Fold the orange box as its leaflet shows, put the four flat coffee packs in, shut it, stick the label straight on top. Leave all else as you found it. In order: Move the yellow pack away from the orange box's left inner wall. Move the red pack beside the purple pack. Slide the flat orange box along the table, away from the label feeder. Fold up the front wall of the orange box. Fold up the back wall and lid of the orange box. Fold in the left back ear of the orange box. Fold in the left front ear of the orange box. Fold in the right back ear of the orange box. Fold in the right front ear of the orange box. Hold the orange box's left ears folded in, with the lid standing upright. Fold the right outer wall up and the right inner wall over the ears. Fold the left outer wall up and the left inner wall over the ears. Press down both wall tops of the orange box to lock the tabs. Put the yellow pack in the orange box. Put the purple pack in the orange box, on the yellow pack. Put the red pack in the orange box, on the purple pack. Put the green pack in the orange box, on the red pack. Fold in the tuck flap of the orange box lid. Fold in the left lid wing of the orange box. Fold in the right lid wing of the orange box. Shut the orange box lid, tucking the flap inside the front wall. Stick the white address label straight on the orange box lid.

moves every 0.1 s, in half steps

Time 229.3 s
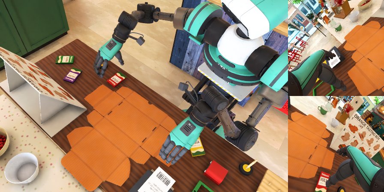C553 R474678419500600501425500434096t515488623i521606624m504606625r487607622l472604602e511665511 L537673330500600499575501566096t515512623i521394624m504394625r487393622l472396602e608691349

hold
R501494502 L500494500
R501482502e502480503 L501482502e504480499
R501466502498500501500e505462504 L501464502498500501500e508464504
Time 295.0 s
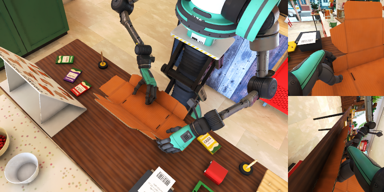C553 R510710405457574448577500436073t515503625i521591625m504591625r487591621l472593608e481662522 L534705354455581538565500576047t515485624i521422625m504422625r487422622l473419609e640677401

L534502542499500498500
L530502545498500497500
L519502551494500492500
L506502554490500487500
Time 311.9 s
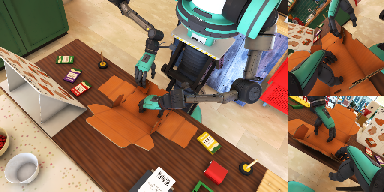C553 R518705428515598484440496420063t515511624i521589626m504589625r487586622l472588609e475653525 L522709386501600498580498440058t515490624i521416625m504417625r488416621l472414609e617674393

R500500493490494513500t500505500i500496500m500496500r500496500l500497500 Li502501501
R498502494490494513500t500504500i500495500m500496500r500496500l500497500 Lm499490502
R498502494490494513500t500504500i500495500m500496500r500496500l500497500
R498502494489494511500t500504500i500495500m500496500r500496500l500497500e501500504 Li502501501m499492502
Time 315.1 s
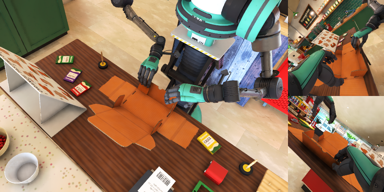C553 R518704421479580444473440425003t517542622i520563625m504558624r488558622l473561609e479657530 L544675378471595510590530468068t515495624i521412625m504412625r488412621l472411609e644674398

R506498501t501519491i499482494m500495498r500498500l500498500
Rt501521490m501494497
Ri500481493
Rt502523489i500480493m501493498
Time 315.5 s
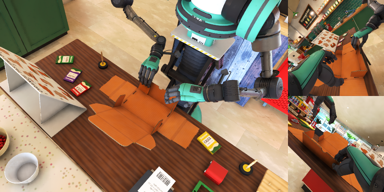C553 R518704421479580444473440425003t517543622i520563625m505558624r488557622l473559609e480658530 L544675379471595510590530468068t515495624i521412625m504412625r488412621l472411609e644674399

Rt502524488i500479492m500493497r500499500l500499500
Rt502525487m500492497 Lt505498501i500497500m500499500
Rt502526486i499478491m500491496r500499500l500499500 Lt530483500i501484497m500489501r499495500l500497499
Rt502527486i498477491 Lt551457488i503462486m500470499r498480498l498493497
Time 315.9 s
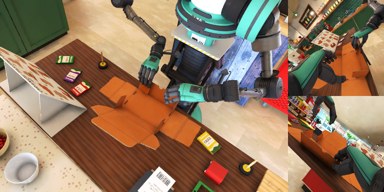C553 R518704421479580444473440425002t517543622i521563625m504558624r488556622l473558609e480658530 L544675379471595510590530468068t533486626i522402624m504405626r487409622l472410609e644674399

Rt502528485 Lt550434469i504458481m500448486r497465493l493480490
Rt503529484i500476490m500490495r500499500l500499500 Lt521425455i504468481m501453481r496453479l489470480
Rt503530483i502475490m501489495 Lt491440460i503481484m501471483r497465479l490473479
Lt482467478m500488490l494486487
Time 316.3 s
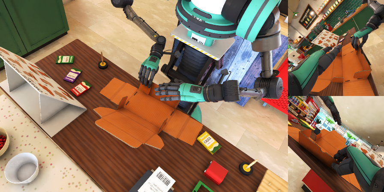C553 R518704421479580444473440425002t519543622i524562626m504557624r488555622l472557609e480658530 L544675379471595510590530468032t566404578i527360601m505353608r483359602l462381591e644674399

Lt490489493i501494493m500493493r499493493l498496495
L500500500501500502500t493496499m500495495l499497497
R494500492506498495500 L492510496506504501500
R484496479517498487500 L476528485512510499500t496498499
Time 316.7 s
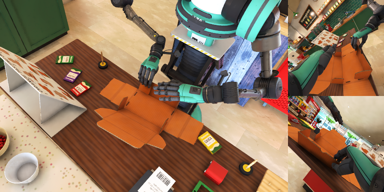C553 R518704421481582446472442423002t518543622i523562626m505558624r488555622l472557609e479657529 L543676378471595512589532468030t557397575i527357596m504347602r482355597l461379588e644675399

R477492470527500479500 L465544477516514498500l499498497
R478492471530500477500 L459550473517516499500l499498497
R483496475530500477500m500489494r501494498 L459550473518516501500
R486498478530498477500 L459548476519516498500
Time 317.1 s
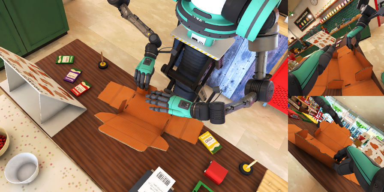C553 R514703416495593464465464414002t518542622i523561626m505558624r488555622l472557609e475654525 L535686374474592528585536462030t556396574i527356596m504347602r482355597l460379588e633675395

R485500481532500476500 L460550478519516498500
R485500481532500476500 L461550475517516499500
R485502481532500476500r500496498 L459552473517516499500
R484504479532500476500 L459550473517516499500
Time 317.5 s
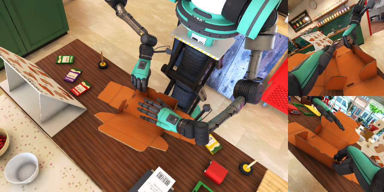C553 R512702413510598484461489408002t518542622i523561626m505557624r488554621l472557609e472651517 L528696369479588542581540457030t556396574i527356596m504347602r482355597l460379588e619673391

R486504485525502481500 L468540482514514499500
L483520491
hold
hold
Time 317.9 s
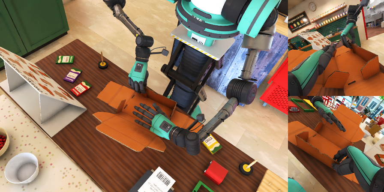C553 R511702412516598493460500408002t518542622i523561626m505557624r488554621l472557609e471649513 L524700367481586548579542455030t556396574i527356596m504347602r482355597l460379588e610670388

hold
hold
Rt500532482r501498499
R498502501502504499500e497494500
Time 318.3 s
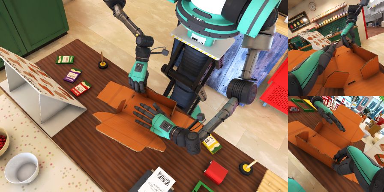C553 R511702412516598492460499408002t518542623i523561626m505557624r488554621l472557609e471649513 L524700367481586547579542455030t556396574i527356596m504347602r482355597l460379588e610670388

R496500505500510500500 L496502501500502500500
R495498506500516500500 L494504502
R493500508499518498500 L492504503500504500500
R495500506499518498500 L494502502500504500500
